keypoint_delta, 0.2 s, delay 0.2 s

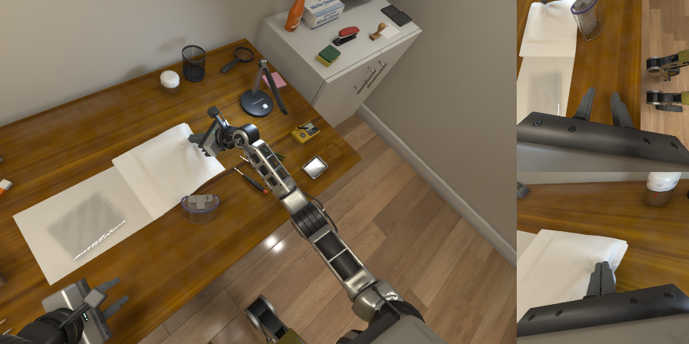R -46 751 489, -71 64 28, 37 0 93, 0. L -151 647 31, 33 82 46, 54 23 -81, 30. Camera 780, 19 87 45, 98 -22 0

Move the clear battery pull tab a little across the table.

R500498499499501496502501504 L500500500500500500500500500
